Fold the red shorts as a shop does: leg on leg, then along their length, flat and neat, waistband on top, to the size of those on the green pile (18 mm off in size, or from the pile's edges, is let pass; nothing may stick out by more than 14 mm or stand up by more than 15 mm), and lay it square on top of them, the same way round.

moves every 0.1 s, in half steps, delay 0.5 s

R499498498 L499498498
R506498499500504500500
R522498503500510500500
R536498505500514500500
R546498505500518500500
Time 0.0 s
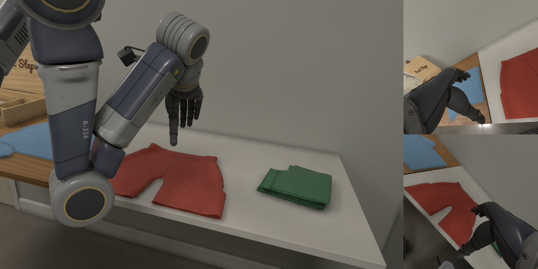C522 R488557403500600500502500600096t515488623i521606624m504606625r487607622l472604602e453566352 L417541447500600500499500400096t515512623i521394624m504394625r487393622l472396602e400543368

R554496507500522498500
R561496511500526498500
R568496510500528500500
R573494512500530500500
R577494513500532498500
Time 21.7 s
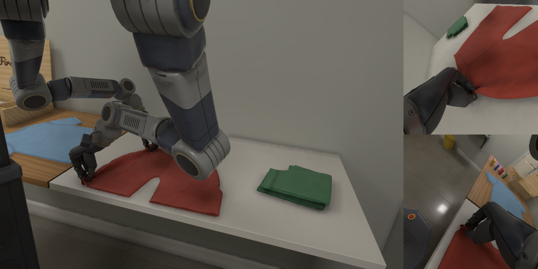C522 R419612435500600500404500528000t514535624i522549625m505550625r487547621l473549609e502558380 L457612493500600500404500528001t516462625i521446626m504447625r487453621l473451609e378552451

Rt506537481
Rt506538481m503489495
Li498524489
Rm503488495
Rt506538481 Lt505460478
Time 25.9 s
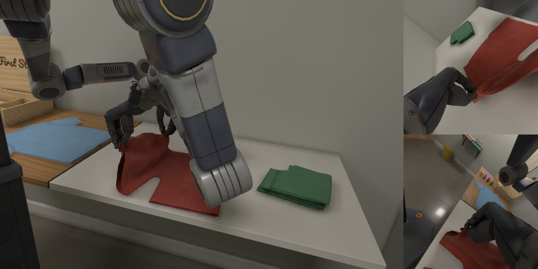C522 R449578426493600502404493527000t513538624i522549625m502549626r487547621l473549609e511561360 L473593489493600502404493527000t517462626i522447627m508448626r487453621l473451609e385546462

R562508482500500502500e500498475 L531500489
R562512482 L531504489
R560516482 L531506489
R556518483500500502500 L531508491501500502500
R553522484 L529508493
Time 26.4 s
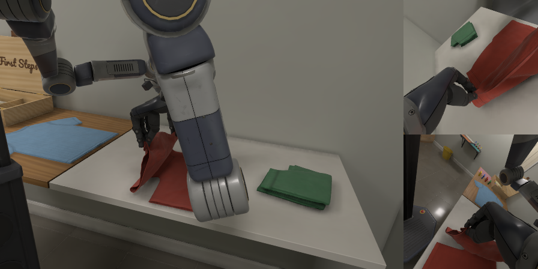C522 R467574422491600503404490527000t513538624i522549625m502549626r487547621l473549609e509563351 L483591486492600502404491527000t517462626i522447627m508448626r487453621l473451609e392544466

R551526484e509496482 L527510492
R547530485500500502500e522490478 L525512492501500502500
R545530484e517492480 L523514491
R543530486 L520514493
R538532489500500500500 L518514492
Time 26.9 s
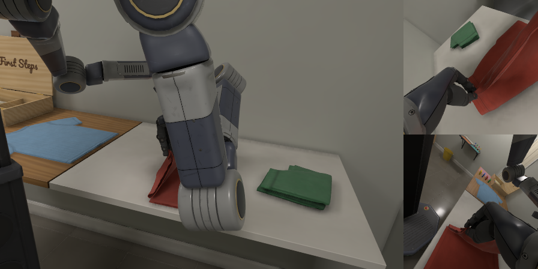C522 R484578417489599503405488528000t513538624i522549625m502549626r487547621l473549609e507563344 L492593484489599503405489528000t517462626i522447627m508448626r487453621l473451609e400543469

R533532490 L518516494501500502500
R529532491501500502500 L515516496
R527530490 L513514497
R525528492 L511512497
R520528493500500500500 L509512496500500502500
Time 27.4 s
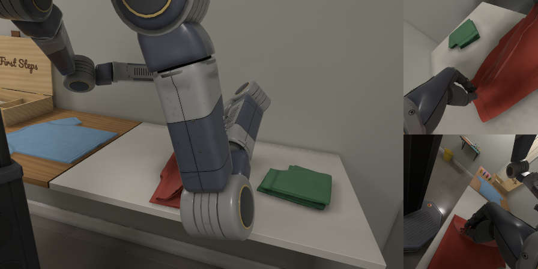C522 R497586414487599503405487528000t513538624i522549625m502549626r487547621l473549609e509562339 L499596482488599504405487528000t517462626i522447627m508448626r487453621l473451609e407542469

R518526494 L509512496
R514524493 L509512498502500500500
R512522495500500500500 L505510497
R505512495 L500506498
hold
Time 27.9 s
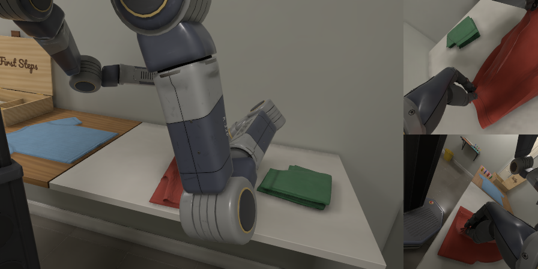C522 R505595412486599504405485527000t513538624i522549625m502549626r487547621l473549609e509562338 L503601481486599504405486527000t517462626i522447627m508448626r487453621l473451609e411541469

R499498498500500500500i496478489 L498498500500500500500
hold
R496498499
R492494500 L496496499
R485490503 L492494500
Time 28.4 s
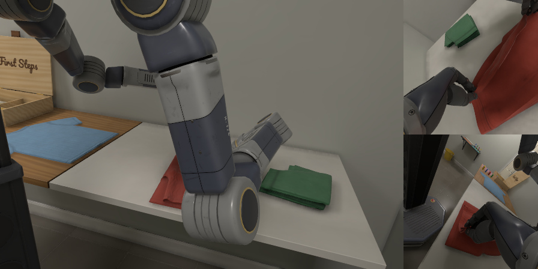C522 R509601410485599504405485527000t513538624i522549625m502549626r487547621l473549609e510561337 L505604480485599504405485527000t517462626i522447627m508448626r487453621l473451609e414541468

R479484503 L487492501e492494506
R474480504 L485492503
R470476505 L483488504
R465474508 L481488502
R461470509 L479486503
R457466508e499502506 L479486503
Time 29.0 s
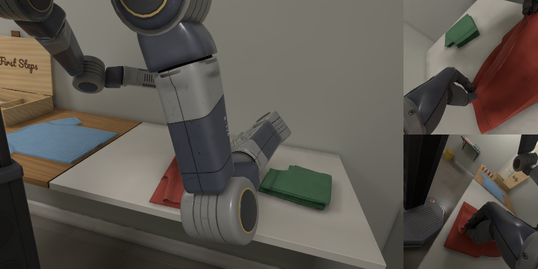C522 R508600411485599504405484527000t513538624i522548625m502549626r487547621l473549609e509562337 L505603480485599504405485527000t517462626i522447627m508448626r487453621l473451609e414542469

R455464508 L476486505
R454464510 L476484505
R452464511 L476482505
R452464511 L474484504
R452462511 L474484504
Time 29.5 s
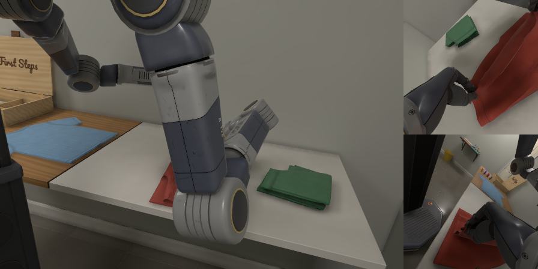C522 R499593413485599504405485527000t513538624i522548625m502549626r487547621l473549609e506562339 L500600482485599504405485527000t517462626i522447627m508448626r487453621l473451609e409541469

R454462510 L477484503
R457466508 L479484503
R459468509 L479486503500500502500
R461468509 L479486503
R463472508 L481488504
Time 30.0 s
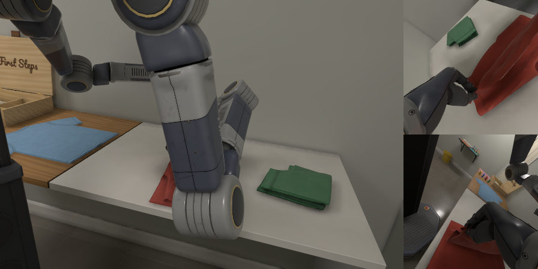C522 R487584416485599504405485527000t513538624i522548625m502549626r487547621l473549609e506563341 L494596483485599504405485527000t517462626i522447627m508448626r487453621l473451609e403542469

R469476507 L485488503
R474478506 L487490501
R479482503 L489492502e491494504
R483488502 L490494500
R490492500
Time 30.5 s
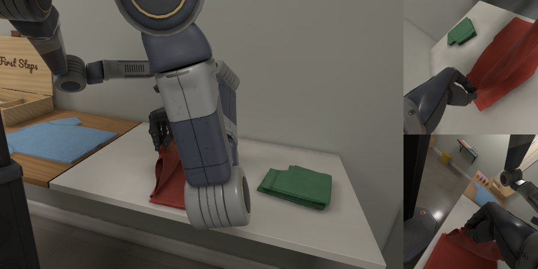C522 R475574420485599504405485527000t513538624i522548625m502549626r487547621l473549609e510562346 L488593485485599504405484527000t517462626i522447627m508448626r487453621l473451609e399542469

hold
hold
hold
hold
hold
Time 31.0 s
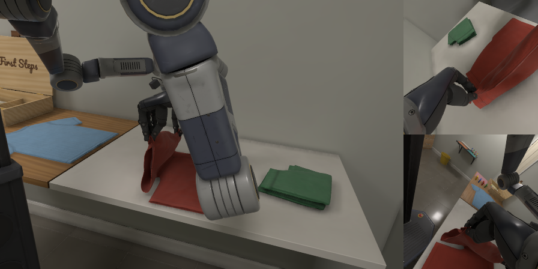C522 R469569421485599504405484527000t513538624i522548625m502549626r487547621l473549609e514561351 L485590486485599504405484527000t517462626i522447627m508448626r487453621l473451609e396541469

hold
hold
hold
hold
hold
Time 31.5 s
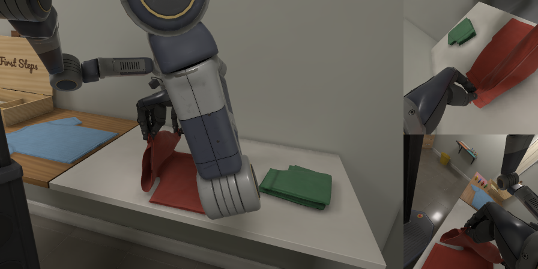C522 R468569422485599504405484527000t513538624i522548625m502549626r487547621l473549609e514561351 L484590486485599504405484527000t517462626i522447627m508448626r487453621l473451609e396541469

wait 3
R501502496
R503506495501500502500 L503500497
R506512493 L507504498501500502500
R508516492501502504500 L509506496503500505500
R511520490501502504500 L509506496503500505500
R511522490503500505500e472508479 L512506495501500504500
R511522490502498507500 L512508495501500504500
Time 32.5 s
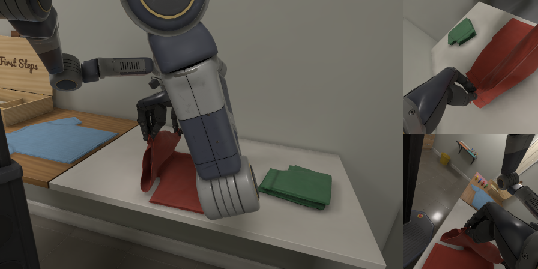C522 R468569421485599504405484527000t513538624i522548625m502549626r487547621l473549609e514561351 L484590486485599504405484527000t517462626i522447627m508448626r487453621l473451609e396541469

R513520489502500507500 L514508495502500507500
R515520487501500506500 L511508497502500507500
R520522486501500506500 L512508495502500507500
R524524487502500507500e481502485 L512508495502500507500
R526524488502500507500e505496481 L511508497502500507500
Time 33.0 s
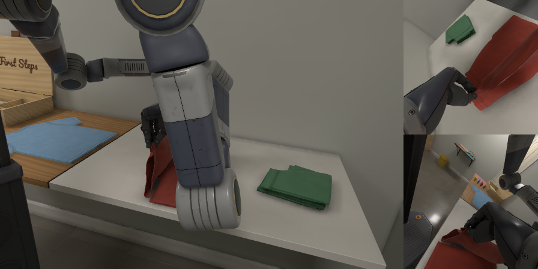C522 R471574420480598506406479527000t513538624i522548625m502549626r487547621l473549609e506563346 L487592485481598505406480527000t517462626i522447626m508448626r487453621l473451609e399540470

R526524486502500509500e524492477 L514508495504500509500
R526524486502500509500e528492476 L514508495504500509500
R528526486502500509500e521494482 L514510495502500509500
R528526488502500509500 L514510495502500509500
R527526490502500509500 L514508495502500507500
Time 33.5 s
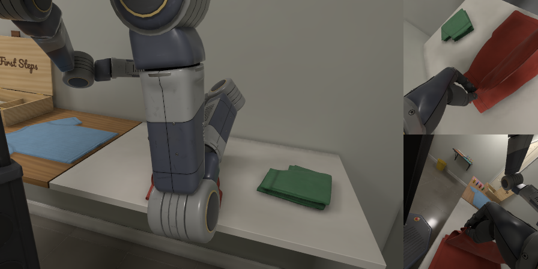C522 R476580417474596508408472527000t513538624i522548625m502549626r487547621l473549609e497565342 L490595484474596507407473527000t517462626i522447626m508448626r487453621l473451609e405539472

R529526491502500509500 L512510495504500507500
R529526491502500509500 L514510495504500509500
R527526490502500509500 L514510495502500509500
R527526490502500507500 L513508497502500509500
R527524492502500507500m503487493 L511508497502500509500
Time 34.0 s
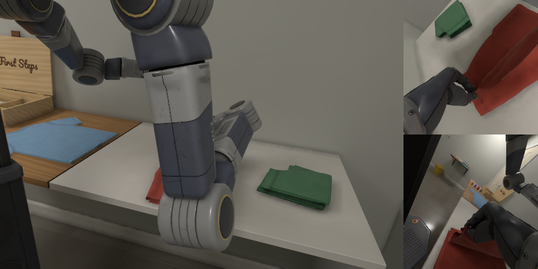C522 R484587414466593510410464526000t513538624i522548625m502549626r487547621l473549609e501564336 L494598483466594509410465526000t517461625i522447626m508448626r487453621l473451609e412536473

R527522492500500508500 L512510495502500507500
R526522494500500508500 L511510497502500507500
R524522494502500507500 L511508497502500507500
R522522493502500507500 L511506497502500507500
R522522493502500507500 L509506496502500507500
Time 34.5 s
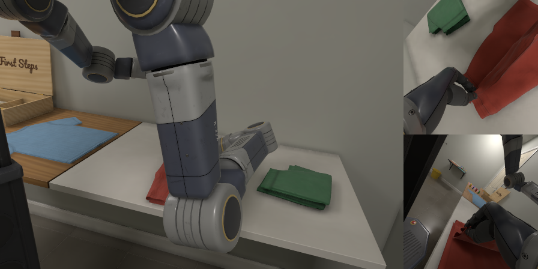C522 R491595413458590512414456525000t513538624i522548625m502549626r487547621l473549609e504563335 L498601482458590512413457525000t517461625i522447626m508448626r487453621l473451609e421534473

R522520495501500506500 L509506496502500507500
R519518496501500504500 L509508498502500507500
R517516496501500504500 L507506498503500505500
R515514496501500504500 L507504498501500504500
R513512497501500504500 L504504499501500504500
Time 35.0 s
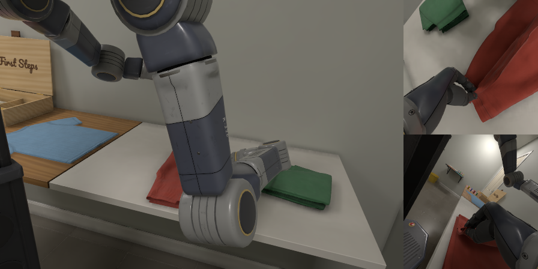C522 R498601411451586513417450524000t513538624i522548625m503550627r487547621l473549609e509561336 L501603481452587513417450524000t517461625i522447626m508448626r487453621l473451609e429532471

R511510498 L502504499
R507506498 L500502498501500502500
hold
hold
R496498499500500500500
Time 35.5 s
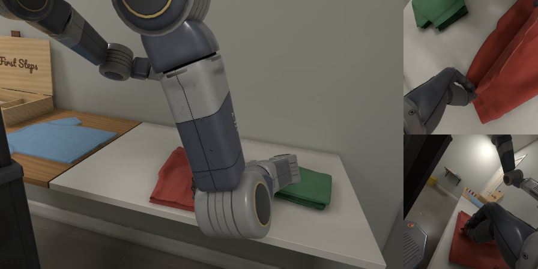C522 R504605411447584514420445523000t513538624i522548625m503550627r487547621l473549609e514560338 L503605481447584514419445523000t517461625i522447626m508448626r487453621l473451609e435531469

R499498498
R501500496 L500500498
R503500495 L505500497
R506500493 L507500496
R508502494 L509500496
R510502494 L511500497
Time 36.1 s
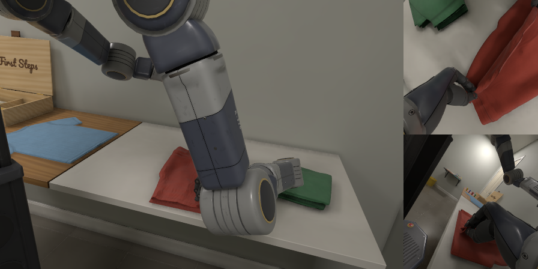C522 R505607410446583515420444523000t513538624i522548625m503550627r487547621l473549609e516559339 L504606481446583515420444523000t517461625i522447626m508448626r487453621l473451609e438530468

R508500494 L509500496
R506500493 L507500496
R503500495 L505498497
R501500496 L502498499
hold
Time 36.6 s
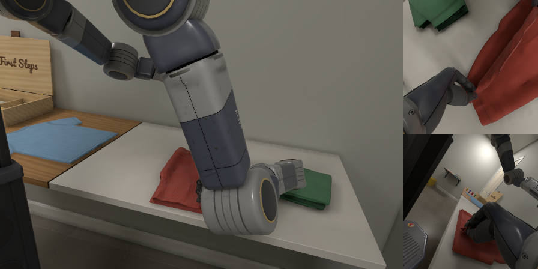C522 R507607410446583515420444523000t513538624i522548625m503550627r487547621l473549609e517559339 L506606480446583515420444523000t517461625i522447626m508448626r487453621l473451609e440530467

hold
hold
hold
R496502499
R492504500
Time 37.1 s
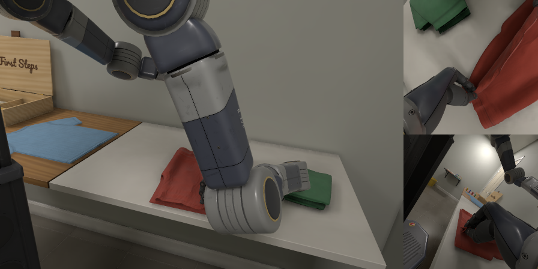C522 R508607409446583515420444523000t513538624i522548625m503550627r487547621l473549609e518558339 L508606479446583515420444523000t517461625i522447626m508448626r487453621l473451609e443529465

R490504500
R490502500
R487502501
R487502501
R487502501
R489500502
R490500500
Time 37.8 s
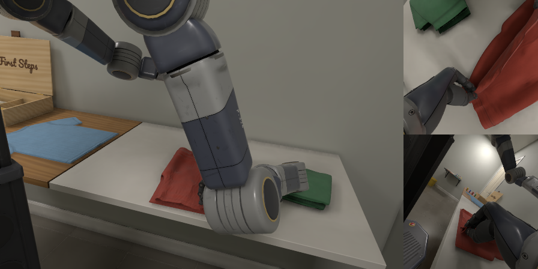C522 R508608409446583515420444523000t513538624i522548625m503550627r487547621l473549609e517559339 L508606479446583515420444523000t517461625i522447626m508448626r487453621l473451609e443529465

Re504496499
hold
hold
hold
R492492500 L494496501
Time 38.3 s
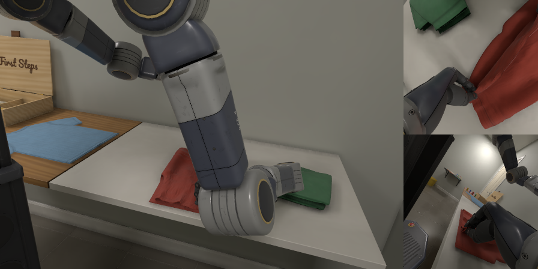C522 R505609409446583515420444523000t513538624i522548625m503550627r487547621l473549609e515560339 L508606479446583515420444523000t517461625i522447626m508448626r487453621l473451609e443529465

R485484501 L489494502
R482478500 L485492501
R477474501 L483488502
R473468502 L481486504
R468466503 L478486505
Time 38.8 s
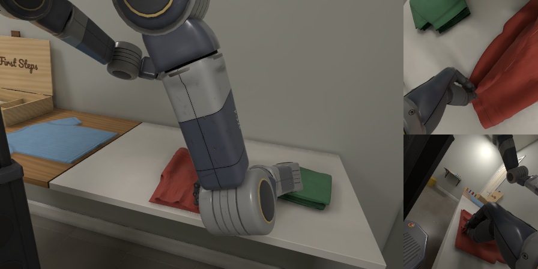C522 R505609409446583515420444523000t513538624i522548625m503550627r487547621l473549609e516559339 L508606479446583515420444523000t517461625i522447626m508448626r487453621l473451609e443529465

R464464504 L476486505e477498517
R462462505 L474486504e475496519
R459460507e481504493 L474484506
R457458508e497498489 L472482506
R454458510e494498490 L472482506
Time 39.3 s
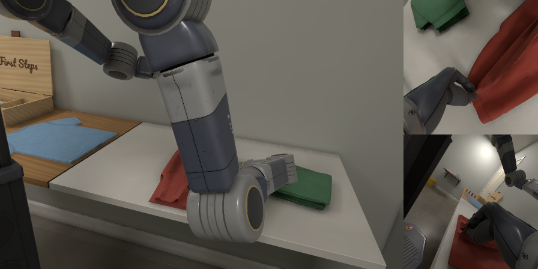C522 R500603410446583515420444523000t513538624i522548625m503550627r487547621l473549609e511561337 L505604480446583515420444523000t517461625i522447626m508448626r487453621l473451609e438530467

R456456510e486502499 L472482506
R456456510e481506504 L472482506
R456458510e482506506 L472482506
R458460510e486504507 L472484504
R462462511e490504508 L474484504
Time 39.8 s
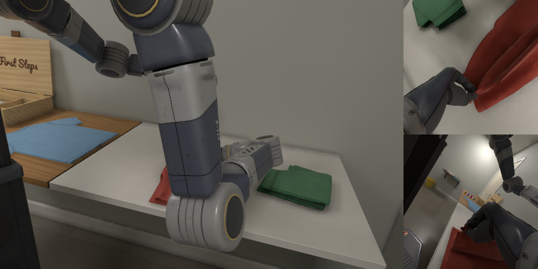C522 R490593412446583515420444523000t513538624i522548625m503550627r487547621l473549609e505563335 L499600482446583515420444523000t517461625i522447626m508448626r487453621l473451609e431529472

R465464510e492504508 L479486503
R467468510e492504508 L481486504
R467476508e492502508 L483488502
R471482507e492502506 L483488502
R476484505e492504506 L485490501
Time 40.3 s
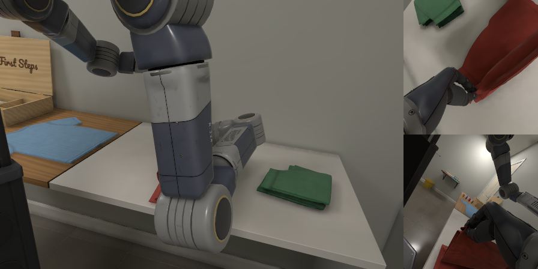C522 R478581415446583514420444523000t513538624i522548625m503550627r487547621l473549609e500564336 L491596483446583515420444523000t517461625i522447626m508448626r487453621l473451609e423530475

R481488502e495504505 L489494502
R490494500
R496498499 L499498498
hold
hold
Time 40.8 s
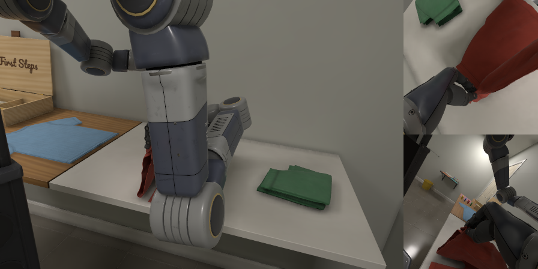C522 R470574419446583514420444523000t513538624i522548625m503550627r487547621l473549609e498564338 L487592485446583515420444523000t517461625i522447626m508448626r487453621l473451609e418530477

hold
hold
hold
hold
hold
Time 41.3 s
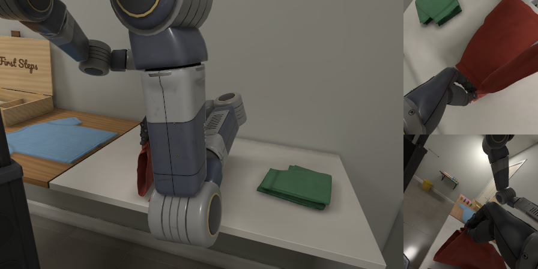C522 R468572419446583514420444523000t513538624i522548625m503550627r487547621l473549609e497565339 L485592485446583515420444523000t517461625i522447626m508448626r487453621l473451609e417530477

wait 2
R501504494 L500500498
R504510491 L505502497
R509514490 L507504496
R511516490 L509504496
R513518491 L509506496
R514518491 L509506496
R517520490 L511506497
R519520490 L512508495
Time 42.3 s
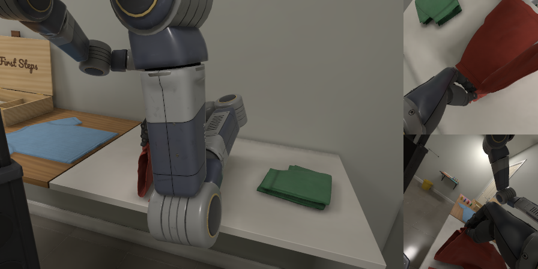C522 R468573419446583515420444523000t513538624i522548625m503550627r487547621l473549609e497565338 L486592485446583515420444523000t517461625i522447626m508448626r487453621l473451609e417530477

R523522489 L514508495
R523524489 L515508496
R523524489 L515508496
R525524490 L514510493
R528526488 L514510493
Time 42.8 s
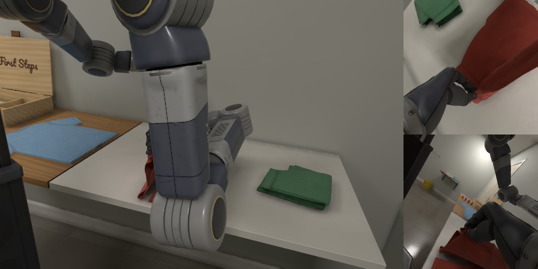C522 R472578417446583515420444523000t513538624i522548625m503550627r487547621l473549609e499564336 L489594484446583515420444523000t517461625i522447626m508448626r487453621l473451609e420530476

R528526488 L516510494
R527526490 L517510496
R527526490 L515510496
R527528490 L515510496
R527526490 L516510494
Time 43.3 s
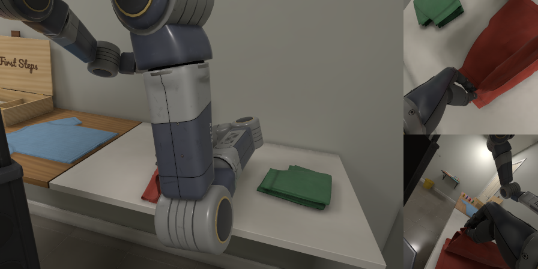C522 R479585415446583515421444523000t513538624i522548625m503550627r487547621l473549609e501563335 L493597483446583515420444523000t517461625i522447626m508448626r487453621l473451609e425530474

R527526492 L516510494
R527526492 L515510496
R525524492 L515510496
R524522494 L514508495
R524522494 L512508495
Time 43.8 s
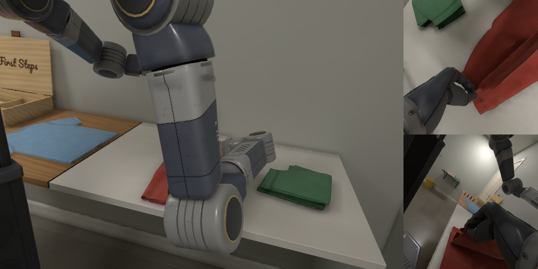C522 R487592412446583515421444523000t513538624i522548625m503550627r487547621l473549609e504562334 L498600482446583515420444523000t517461625i522447626m508448626r487453621l473451609e430530472

R522520495 L511508497
R520518495 L511506497
R518518494 L511506497
R515516496 L509506496
R513514497 L507504498
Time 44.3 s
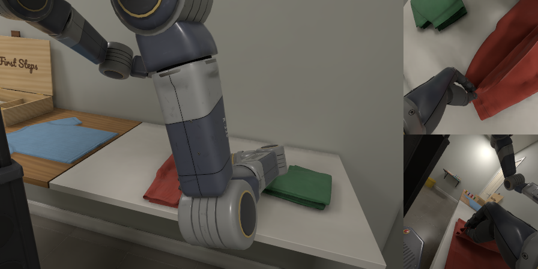C522 R495599411446583515420444523000t513538624i522548625m503550627r487547621l473549609e509561335 L502603480446583515420444523000t517461625i522447626m508448626r487453621l473451609e436530469

R511512497 L505502497
R509508496 L504502499
R505504497 L502502499
hold
hold
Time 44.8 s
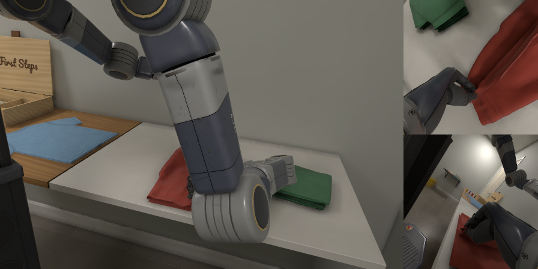C522 R501605410446583515420444523000t513538624i522548625m503550627r487547621l473549609e514560336 L506605479446583515420444523000t517461625i522447626m508448626r487453621l473451609e440529467

hold
hold
L496498499
R496498499 L494498501
R494498499
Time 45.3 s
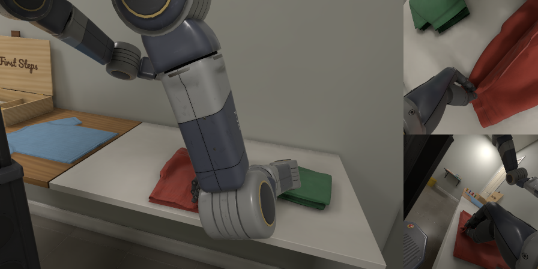C522 R503607409446583515420444523000t513538624i522548625m503550627r487547621l473549609e515559337 L507606479446583515420444523000t517461625i522447626m508448626r487453621l473451609e442529466

hold
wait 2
Rt506532484i497483491m502490494r500503501l499502500 L498496500t503464481i497520491m497509495r500497501l499497500
R499498498t504511495i499501499m501506499r499512502l497513502 Lt500487494i499502498m497496499r499488502l497486502
R500496498t502486500i500522501m500519500r499529502l498526501 L498494500t498516500i499484501m498479501r499471502l498473501
Rt502474501i499525500m499527499r499528500l501527500 L498494500t498526499i499475499m499475500r499472500l501473500
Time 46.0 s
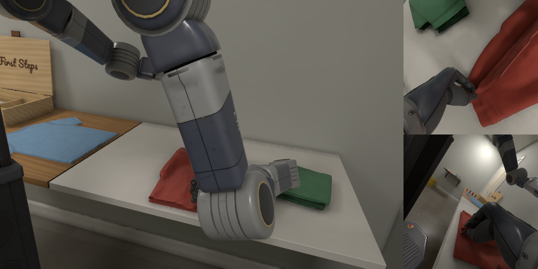C522 R502607409446583515420444523000t513538624i522548625m503550627r487547621l473549609e515559337 L507606479446583515420444523000t517461625i522447626m508448626r487453621l473451609e441529466

R498496500t502470501i499527499m499522499r501519499 L499494498t498530499i499475498m499480499r501481499
R498494500t500484500i499514499r501508498l502509498 L499494498t499515499i500486498m499489499r501492498l502492498
Rt500496500 Lt500504500i500496500m499496500l501496499
R499496498m500501500 L499496498
R499496498 L499496498l500499500
R498496500t500501500 L499494498i500501500
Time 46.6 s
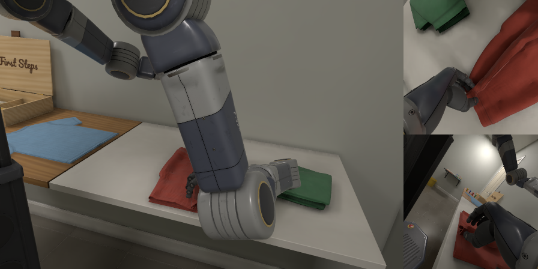C522 R503607409446583515420444523034t515522624i521570626m504572626r486575623l471576611e515559337 L507605479446583515420444523035t515477625i521428626m505427626r486425623l471424611e441529466

R498496500 L498494500
R500496500 L498494500
R500496500
R499496498 L499496498
R499496498 L498494500
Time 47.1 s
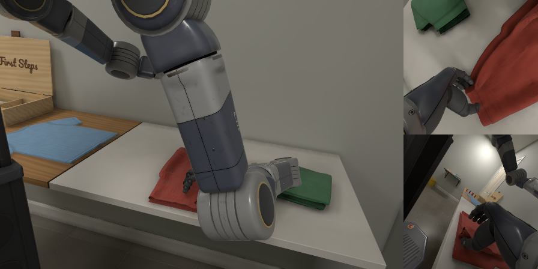C522 R503606409446583515420444523051t515513624i521580625m504579625r487580622l472582609e515559336 L507605479446583515420444523051t515486624i521420626m504420626r487420622l473418609e441529466

R498496500 L498494500
R498496500 L498494500
R498496500
Re509496498
hold
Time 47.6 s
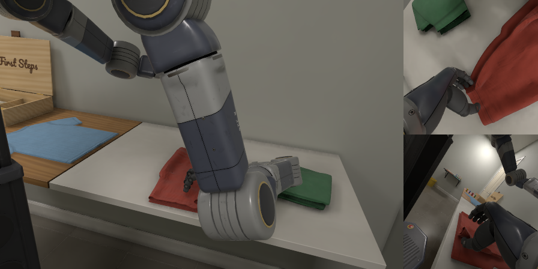C522 R503605409446583515420444523051t515514624i521580625m504579625r487580622l472582609e515559336 L508603479446583515420444523050t515486624i521421626m504420626r487420622l473418609e441528466

R499498498
hold
R499498498 L499498498
R507498498 L505498497
R515498496 L512496495
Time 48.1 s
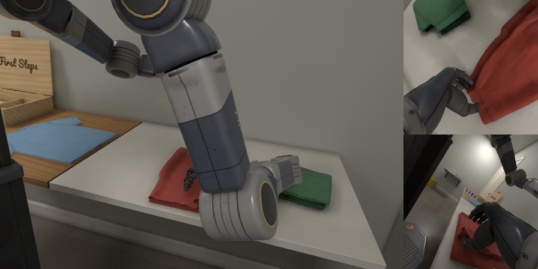C522 R503604409446583515420444523051t515514624i521580625m504579625r487580622l472582609e516559336 L508603479446583515420444523050t515486624i521421626m504420626r487420622l473418609e441528467

R522498493 L516494494
R525496492 L516494494
R525494492 L516494492
R525492492 L516494492
R525492492500502500500 L516492492499502498500
R525490492499506498500 L516490492497504495500
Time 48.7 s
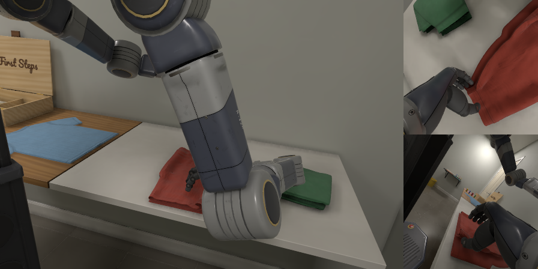C522 R505604408446583515420444523051t515514624i521580625m504579625r487580622l472582609e517558336 L509603479446583515420444523050t515486624i521421626m504420626r487420622l473418609e443528466

R523486491496512493500 L514488493498506493500
R521484491492516490500 L512486493497508489500
R518482492490520489500 L512484493493510486500
R516480494489522487500e484500473 L508482492491510486500
R512478495487526485500e478502472 L506480491492512484500
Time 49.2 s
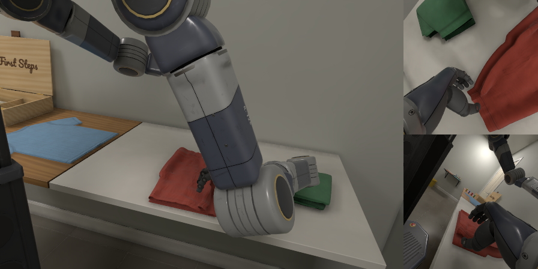C522 R513603406446583515421444524051t515514624i521580625m504579625r487580622l472582609e521556336 L514601477446583515420444523050t515486624i521421626m504420626r487420622l473418609e448525463

R510476494487528485500 L504480493490514481500e475504519
R507474496488528483500 L502478492490514481500
R503472497486530482500 L499476494490514481500
R499472498486530482500 L498476493490516481500
R497470497486530482500 L495476495491516479500
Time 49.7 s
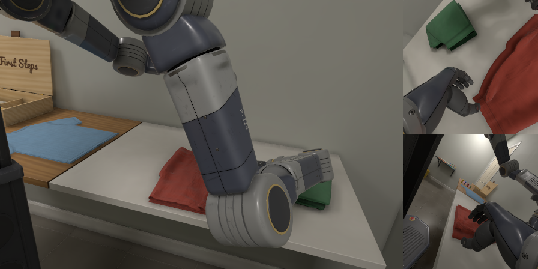C522 R520599404456588516421453540051t515514624i521580625m504579625r487580622l472582609e518556330 L519598475456589514417454532050t515486624i521421626m504420626r487420622l473418609e447526464

R495470497487528485500 L493476494490514481500
R492472498487526485500 L493476494490512483500
R492472500489524485500e488496483 L493476494491512486500
R490472500491522487500e526472451 L491478494493512486500
R488474499490520489500e537466447 L491478496493510486500
